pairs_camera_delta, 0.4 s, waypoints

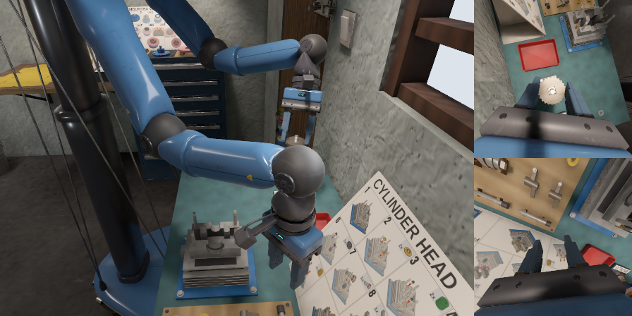R 91 207 540, 2 84 54, -61 -42 67, 43. L 153 -51 759, -16 98 11, -93 -18 32, 49. Base. Camera 589, -2 -84 -54

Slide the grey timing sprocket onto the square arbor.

R: position x=+0 y=+0 z=+0 | L: position x=+0 y=+0 z=+1 rotation rx=+0.1 ry=+0.4 rz=+0.3 grip=+17 | base forward=+0 left=+0 turn_left=+0.0
